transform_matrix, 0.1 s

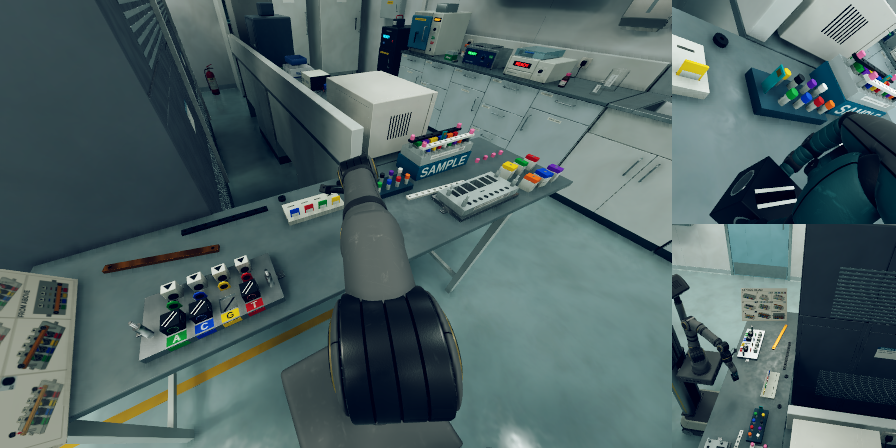R 394 -154 158, 0 -2 -100, 65 -76 1, 22, tips 13 15 104, 13 62 105, 5 38 53. Base. Camera 11 122 584, 62 -31 -72, -45 -89 0
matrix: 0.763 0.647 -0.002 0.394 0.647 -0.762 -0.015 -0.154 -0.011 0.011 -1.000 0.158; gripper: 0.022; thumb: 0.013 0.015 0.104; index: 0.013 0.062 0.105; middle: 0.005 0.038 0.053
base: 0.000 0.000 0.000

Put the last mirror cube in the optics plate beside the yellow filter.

matrix: 0.665 0.747 -0.004 0.397 0.747 -0.665 -0.005 -0.083 -0.007 0.000 -1.000 0.158; gripper: 0.007; thumb: 0.014 0.032 0.101; index: 0.015 0.046 0.101
